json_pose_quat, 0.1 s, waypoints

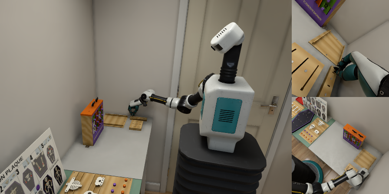R 535 -566 52, 12 -17 -98, 99 10 11, 0, tips 15 41 125, 24 53 125, 6 55 125, -10 40 61, -21 40 55. Base. Camera 172 893 831, 17 -91 -39, -98 -20 5
{"arm": {"position": [0.535, -0.566, 0.052], "rotation": [0.102, 0.671, 0.734, -0.020], "gripper": 0.000, "thumb": [0.015, 0.041, 0.125], "index": [0.024, 0.053, 0.125], "middle": [0.006, 0.055, 0.125], "ring": [-0.010, 0.040, 0.061], "little": [-0.021, 0.040, 0.055]}, "base": [0.000, 0.000, 0.000]}

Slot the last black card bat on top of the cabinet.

{"arm": {"position": [0.536, -0.561, 0.094], "rotation": [0.098, 0.668, 0.738, -0.020], "thumb": [0.017, 0.057, 0.119], "index": [0.023, 0.047, 0.123], "middle": [0.006, 0.049, 0.122], "ring": [-0.010, 0.041, 0.059], "little": [-0.021, 0.040, 0.054]}}
